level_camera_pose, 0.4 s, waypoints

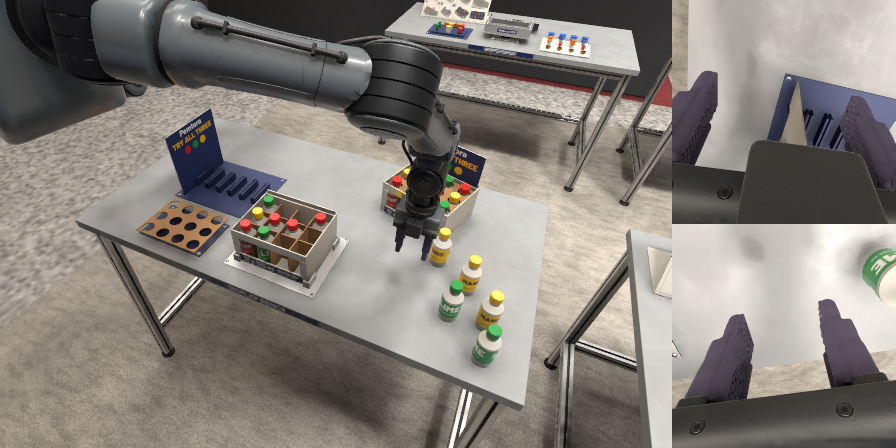R 180 667 629, 0 100 0, 91 1 -42, 50. L -409 541 1312, 4 100 5, 93 -2 -36, 94. Base. Camera 826, 1 68 73, 100 -1 0
R545667407500600500591501458050 L398635578504600505593498464094 B500500500

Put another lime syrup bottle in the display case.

R564670393500600500591500458050
